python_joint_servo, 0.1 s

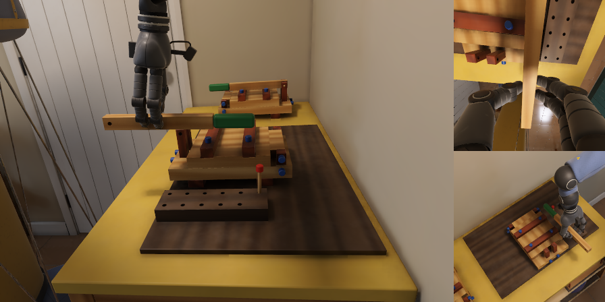R joints 91 56 -113 122 -72 -2 -103, 541 -316 208, -16 4 -99, -23 -97 0, 18, tips 0 -21 176, 15 19 178, -15 19 178. Torso joints 919. Base. Camera 605 -980 394, 12 91 -40, 98 -17 -8
arm.servo_j([1.581, 0.973, -1.979, 2.121, -1.263, -0.039, -1.798])
arm.gripper.move(0.018)
arm.move_thumb(0.000, -0.021, 0.176)
arm.move_index(0.015, 0.019, 0.178)
arm.move_middle(-0.015, 0.019, 0.178)
torso.move(0.919)
base.move(0.000, 0.000, 0.000)

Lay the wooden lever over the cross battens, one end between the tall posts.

arm.servo_j([1.585, 0.896, -1.971, 2.039, -1.254, -0.012, -1.794])
arm.gripper.move(0.003)
arm.move_thumb(0.000, 0.001, 0.166)
arm.move_index(0.015, 0.002, 0.172)
arm.move_middle(-0.015, 0.003, 0.172)
torso.move(0.921)
